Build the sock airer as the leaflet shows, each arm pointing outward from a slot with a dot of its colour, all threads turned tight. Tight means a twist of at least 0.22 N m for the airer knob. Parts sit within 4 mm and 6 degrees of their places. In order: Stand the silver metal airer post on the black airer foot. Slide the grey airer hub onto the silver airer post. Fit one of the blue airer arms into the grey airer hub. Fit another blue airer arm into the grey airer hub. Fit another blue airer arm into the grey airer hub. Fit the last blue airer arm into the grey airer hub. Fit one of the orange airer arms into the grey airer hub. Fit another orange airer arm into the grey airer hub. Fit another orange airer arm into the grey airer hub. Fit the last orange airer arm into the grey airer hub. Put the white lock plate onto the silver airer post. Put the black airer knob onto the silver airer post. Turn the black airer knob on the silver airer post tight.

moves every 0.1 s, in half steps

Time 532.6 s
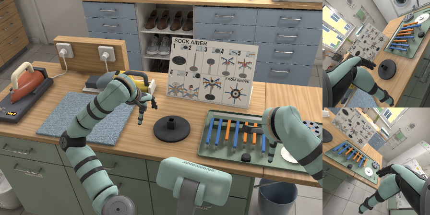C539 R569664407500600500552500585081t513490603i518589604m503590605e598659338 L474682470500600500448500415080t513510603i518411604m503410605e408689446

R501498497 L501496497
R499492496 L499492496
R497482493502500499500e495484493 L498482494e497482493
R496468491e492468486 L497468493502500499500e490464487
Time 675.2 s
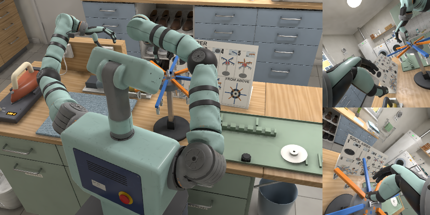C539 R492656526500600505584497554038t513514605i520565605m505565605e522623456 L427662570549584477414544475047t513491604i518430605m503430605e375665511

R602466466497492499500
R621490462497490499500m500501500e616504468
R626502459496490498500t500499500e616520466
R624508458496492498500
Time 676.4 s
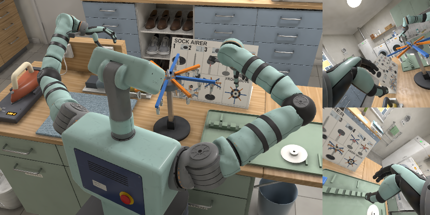C539 R566674499504600500570497572041t512513605i520566605m505566605e584642420 L428662570549584477414544475047t513491604i518430605m503430605e375665511

R587576449498490497500
R582580450498490497500
R579584449498492497500
R578586448498492497500
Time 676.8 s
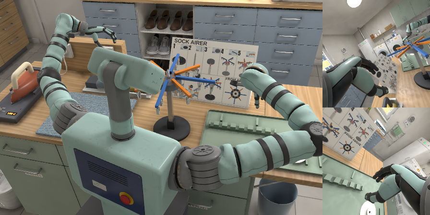C539 R584693489506600499564497577041t512513605i520566605m505566605e591654403 L428662570549584477414544475047t513491604i518430605m503430605e375665511

R577586449498490497500
R575586450499490498500
R575584450499492498500
R575584450498492497500
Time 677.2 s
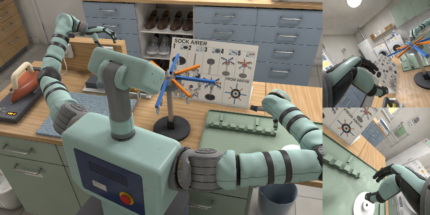C539 R601712478508600498558497581041t512513605i520566605m505566605e593660387 L428662570549584477414544475047t513491604i518430605m503430605e375665511

R572580452498492497500
R560566460499492498500
R545552470501494497500
R533538478501496497500
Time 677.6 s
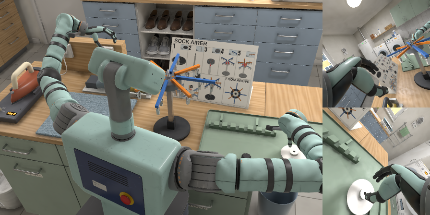C539 R613727471510599497553497585041t512513605i520566605m505566605e593664380 L428662570549584477414543475047t513491604i518430605m503430605e375665511

R524526482
R512512489
R504502495
hold
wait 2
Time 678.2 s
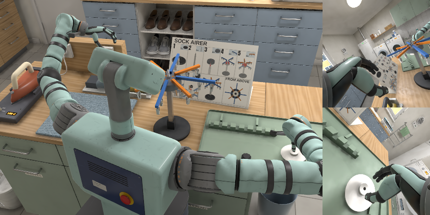C539 R616730469510599497553497585041t512513605i520566605m505566605e593665379 L428662570549584477414543475047t513491604i518430605m503430605e375665511

R499496498
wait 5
R497498499
hold
hold
hold
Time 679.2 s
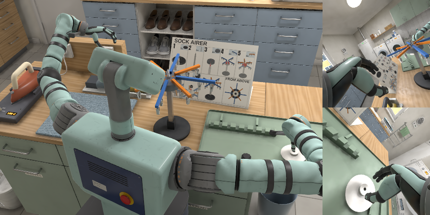C539 R616730470511599497553497585041t512513605i520566605m505566605e593666379 L428662570549584477414543475047t513491604i518430605m503430605e375665511

R501508497500498500500
R502520496
R501530497
R502534499
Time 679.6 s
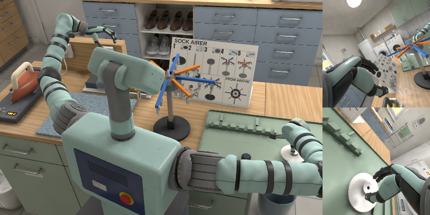C539 R616735469510599497552497585041t512513605i520566605m505566605e593668380 L428662570549584477414543475047t513491604i518430605m503430605e375665511

R501530497
R499522498
R499510498
hold
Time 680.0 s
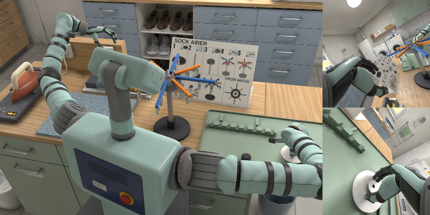C539 R616739470510599497552497585041t512513605i520566605m505566605e592671381 L428662570549584477414543475047t513491604i518430605m503430605e375665511

R498498497
hold
Rt500503500i500497500m500497500
Rt500506500i500495500m500495500
Ri500495500m500495500
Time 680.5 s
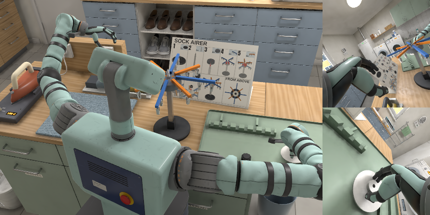C539 R616739469511599497552497585036t513515605i520564605m505564605e592671381 L428662570549584477414543475047t513491604i518430605m503430605e375665511

Rt500505500i500495500m500495500
Ri500499500m500499500
Rt501513497i499494499m500494498
Rt502524492i499489497m500489496
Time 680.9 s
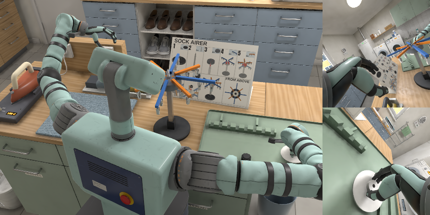C539 R616739469511599497552497585027t513520605i520559605m505560605e592671381 L428662570549584477414543475047t513491604i518430605m503430605e375665511

Rt502519494i499490498m500490497
R499494498t501516495m500490497
R499480498t501514496i499491498
R499460498t501512497i499493498m500492498
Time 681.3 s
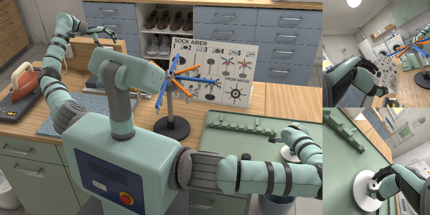C539 R616738469511599497552497585025t513522604i520558605m506559605e592670380 L428662570549584477414543475047t513491604i518430605m503430605e375665511

R497438499t500510498i499494499m500493499
R491420504501496502500t500509498i499496499m500494499
R468406517501492502500t500508498m500495498
R444402528499486503500i499497499m500496498
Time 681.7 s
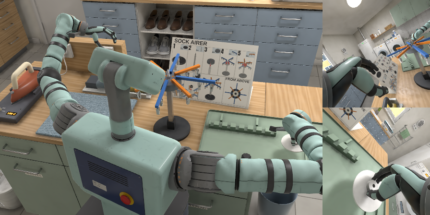C539 R613722471510599498550496587026t513520604i520558605m506559605e592662379 L428662570549584477414543475047t513491604i518430605m503430605e375665511

R431404537499482503500
R426404540499482503500t501510498i499496499m499495499
R424406541499482503500t501513497i499494499m499493498
R424406541499480503500t501514497m500492498
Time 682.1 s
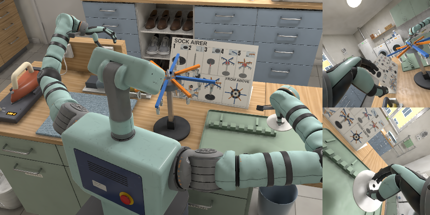C539 R597701480509600499538497593025t513521604i520558605m505559605e593657384 L428662570549584477414543475047t513491604i518430605m503430605e375665511

R423406539501480504500
R423406539501482504500t501513497m500493498
R423408539499482503500t501511497i500495499m500494498
R420410539501480502500t501508498i500496499m500495498
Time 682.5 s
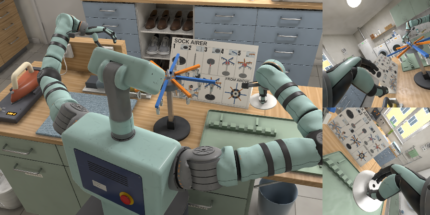C539 R580682489507600500524498597025t513521604i520558605m505559605e592652396 L428662570549584477414543475047t513491604i518430605m503430605e375665511

R417414538502480503500t500507498i500497499m500496498
R413420539501480504500t500506499m500496499
R407426538499480503500t500508498
R402432537499480503500t501512497i499495499m500494498
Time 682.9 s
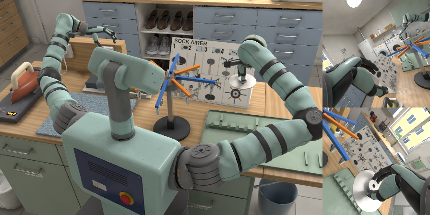C539 R560664498505600501509499600026t513520604i520558605m505559605e588645411 L428662570549584477414543475047t513491604i518430605m503430605e375665511

R395440534499480503500t501514497i499494499m500493498
R392450533499480503500
R389462531501480504500
R385470529502480503500t501512497
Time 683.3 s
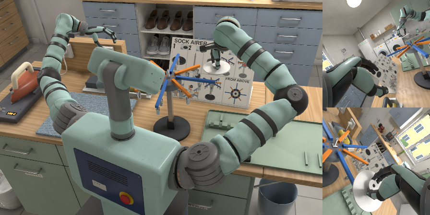C539 R536654506503600500494500600025t513521604i520558605m505559605e578637427 L428662570549584477414543475047t513491604i518430605m503430605e375665511

R384480527501482502500t501510498i499495499m500494498
R381488524499482503500t501508498i499496499m500495498
R381490524501482504500t500507498
R389492524501482504500t500507499i499497499m500496499
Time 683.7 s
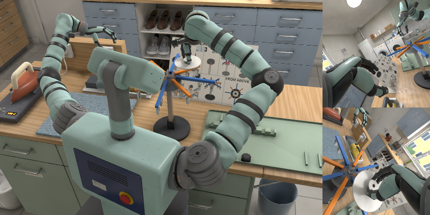C539 R509651512501600499480501598026t513520604i520558605m505559605e565633441 L428662570549584477414543475047t513491604i518430605m503430605e375665511

R411510518502486503500t500508498m500496499
R437528511501490502500t501512497i499495499m500494498
R469532504501494502500
R493526500t501513497i499494499m500493498
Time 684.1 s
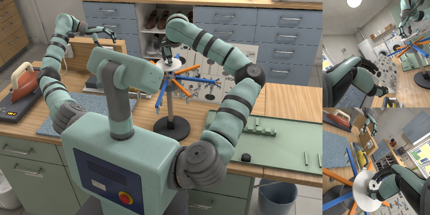C539 R494655515500600499472501596025t513521604i520558605m505559605e557634449 L427662570549584477414544475047t513491604i518430605m503430605e375665511

R499514496
R501502494t501512497
Rm500494498
Rt500511498i499495499
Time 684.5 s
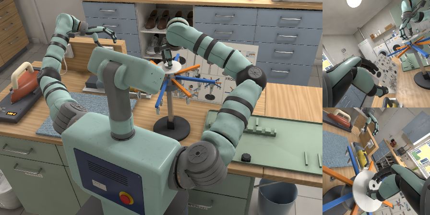C539 R494658515500600500472500596025t513521604i520558605m505559605e557636449 L428662570549584477414544475047t513491604i518430605m503430605e375665511

Rt500510498
hold
Rt501509498i500496499m500495499
hold
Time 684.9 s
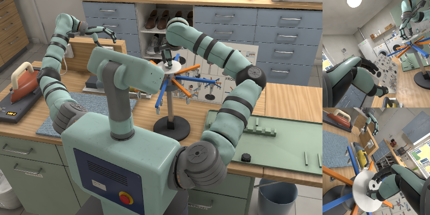C539 R494658515500600500472500596026t513520604i520558605m505559605e557636449 L428662570549584477414544475047t513491604i518430605m503430605e375665511

Rt501508498m500496499
Ri499497499
Rt500507499
hold
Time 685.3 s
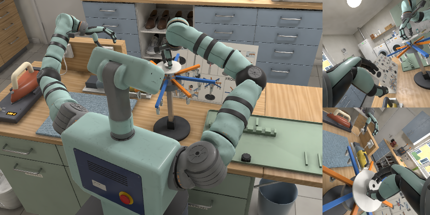C539 R494658515500600500472500596026t513520604i520558605m505559605e557636449 L428662570549584477414544475047t513491604i518430605m503430605e375665511

Rt500510498i499495499m500494498
hold
R502498496i499496499m500495498
R504498495t501509498
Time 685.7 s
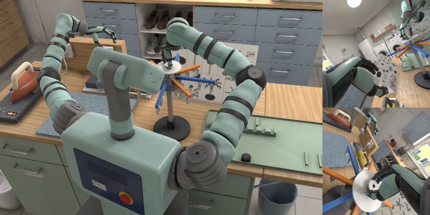C539 R494658515500600500472500596026t512520605i520558605m505559605e557636449 L428662570549584477414544475047t513491604i518430605m503430605e375665511

hold
Rm500496499
Rt501510498
R499496496m500495499
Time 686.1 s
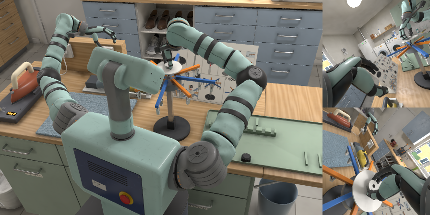C539 R495658515500600500472500596026t513520605i520558605m505559605e558636449 L428662570549584477414544475047t513491604i518430605m503430605e375665511

R498500497
R494506499502500499500
R494510499
R496512498t501509498
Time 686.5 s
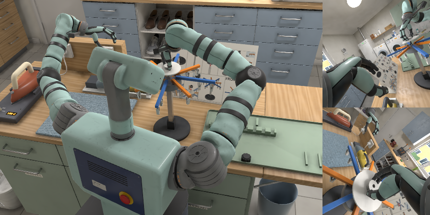C539 R494659515501600500472500596026t513520605i520558605m505559605e557637449 L428662570549584477414544475047t513491604i518430605m503430605e375665511

R501516497
R502520496t500508498i500497499m500496498
R502522496
R501522497
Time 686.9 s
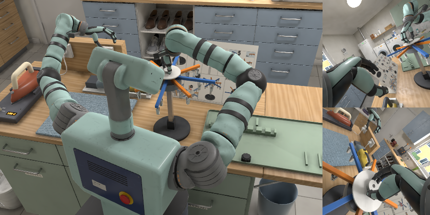C539 R494664515500600500472500596026t513520604i520558605m505559605e558639450 L428662570549584477414544475047t513491604i518430605m503430605e375665511

R501516497t501512497i499495499m500494498
Rt501515496i499494499m500492498
Rt501516496i499493499
hold
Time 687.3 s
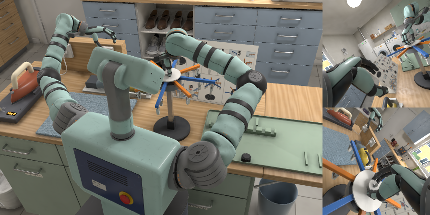C539 R494667516500600500472500596025t513521604i520558605m505559605e559641450 L428662570549584477414544475047t513491604i518430605m503430605e375665511

Rt501514496
Rt500507499i499496499m500496499
Rt500499500i500500499m500499500
R499498496i500501500m500501500
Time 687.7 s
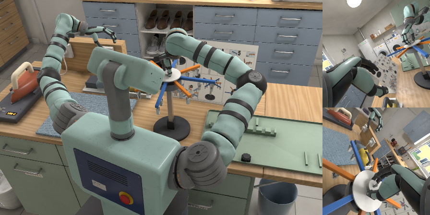C539 R494667516500600500472500596026t513520605i520558605m505559605e559641450 L428662570549584477414544475047t513491604i518430605m503430605e375665511

Rt500499500i500502500m500502500
Rt500499500i500503501m500503500
Rt500498500i500503500m500503500
Rt500496500i500503500m500504500
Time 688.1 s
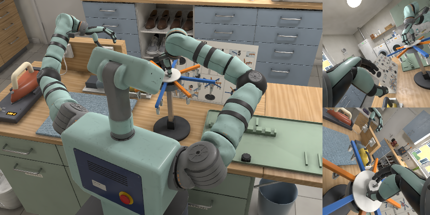C539 R493667515500600500472500596032t512518604i520562605m506563605e559641450 L428662570549584477414544475047t513491604i518430605m503430605e375665511

Ri500503500m500502500
hold
hold
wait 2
R502476496t500495500i500505500m500505500
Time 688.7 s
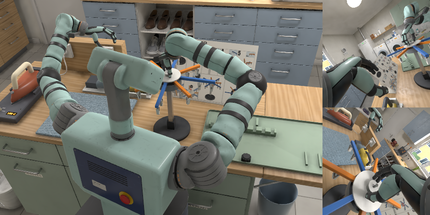C539 R493666515500600500472500596037t512515605i520564605m506565605e559641450 L428662570549584477414544475047t513491604i518430605m503430605e375665511

R507454496t500494500i500506500
R526438485500498500500
R553434472
R585458458500496500500
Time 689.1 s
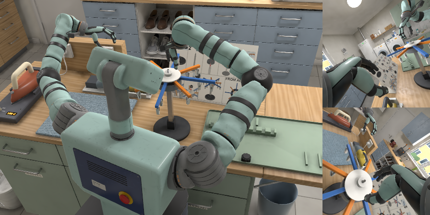C539 R502654512500600501470500596048t512509605i520570605m506569605e561635446 L427662570549584477414544475047t513491604i518430605m503430605e375665511

R609488447500494500500e572526442
R618506443500494500500
R616516444
R608530442497494499500
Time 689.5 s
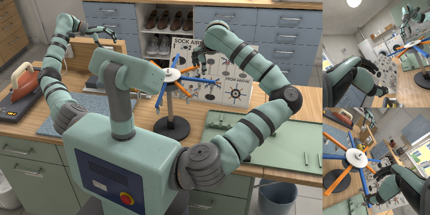C539 R527656501500600501467499594048t512509605i520570605m506569605e578641430 L428662570549584477414543475047t513491604i518430605m503430605e375666511

R600546441497492499500
R590564440497494499500
R581580441497494499500
R570594443498494501500
